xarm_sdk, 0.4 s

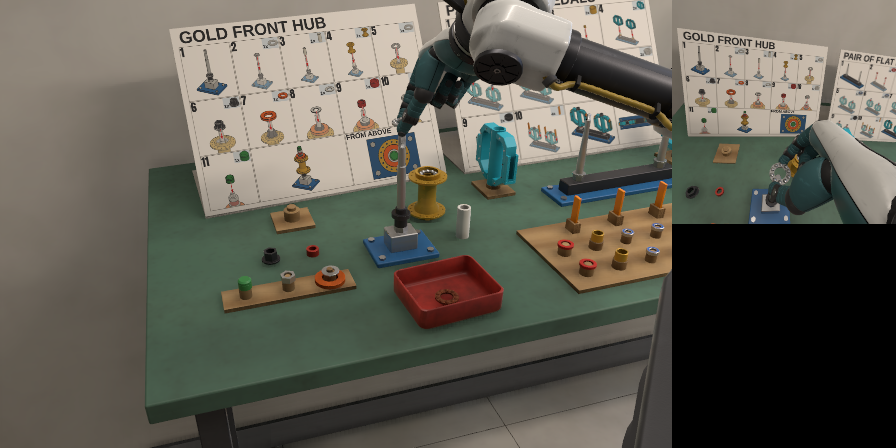R 454 -431 189, 42 19 -89, 40 -91 0, 14, tips 15 26 124, 15 65 126, 7 45 63, -10 43 56, -22 42 51. Base. Camera 164 245 458, 44 -75 -50, -87 -49 -4
arm.set_servo_cartesian([454.4, -431.1, 189.3, -179.8, -27.2, 23.8])
arm.set_gripper_position(122)
arm.move_thumb(14.9, 26.3, 124.3)
arm.move_index(15.3, 64.9, 125.6)
arm.move_middle(6.9, 45.2, 62.6)
arm.move_ring(-10.1, 42.5, 55.6)
arm.move_little(-21.9, 41.5, 50.6)
base.move(0.0, 0.0, 0.0)

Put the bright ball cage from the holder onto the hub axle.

arm.set_servo_cartesian([455.1, -431.7, 161.9, -179.8, -27.2, 23.8])
arm.set_gripper_position(0)
arm.move_thumb(16.0, 38.5, 121.5)
arm.move_index(17.0, 52.9, 122.4)
arm.move_middle(6.9, 45.2, 62.5)
arm.move_ring(-10.6, 42.1, 55.7)
arm.move_little(-21.5, 41.5, 50.5)
